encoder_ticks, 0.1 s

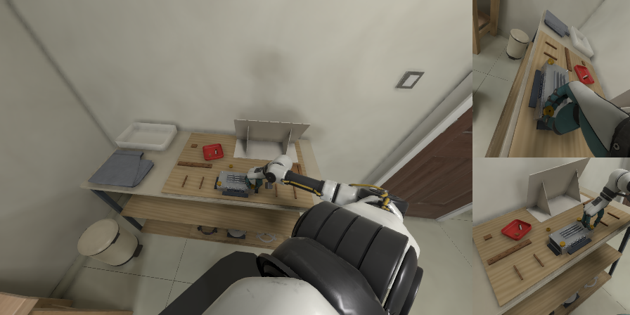R joints -22 57 107 62 -42 -15, 358 -413 80, -1 0 -100, 91 43 -1, 15, tips 15 32 124, 24 62 125, 6 63 125, -10 40 59, -21 40 54. Torso joints 456. Base. Head -39 45. Camera 53 -57 760, 55 -44 -71, -63 -78 0
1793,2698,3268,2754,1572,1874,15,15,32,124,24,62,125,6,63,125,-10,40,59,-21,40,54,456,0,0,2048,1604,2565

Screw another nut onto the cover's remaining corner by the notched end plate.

1764,2630,3308,2470,1562,2210,0,18,51,117,22,50,121,6,51,120,-10,41,58,-21,41,52,456,0,0,2048,1605,2564
